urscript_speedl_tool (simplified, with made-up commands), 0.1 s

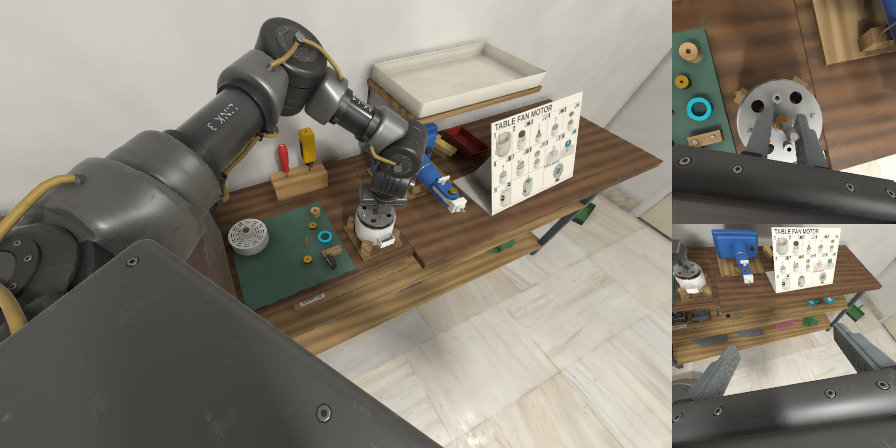R 535 278 56, 4 56 83, 91 -35 20, 110. L 115 570 515, 1 90 44, 100 0 -1, 25. Base. Head 33 52. Camera 718, 0 79 62, 100 0 0

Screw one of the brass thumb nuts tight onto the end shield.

right: speedl(in_tool([0.000, 0.000, 0.000, 0.00, 0.00, 0.00]), a=5)
right: rq_move(0)
left: speedl(in_tool([0.067, -0.010, -0.139, 0.00, 0.00, 0.00]), a=5)
left: rq_move(197)
set_base([0.000, 0.000, 0.00])
set_head([0.00, 0.00])
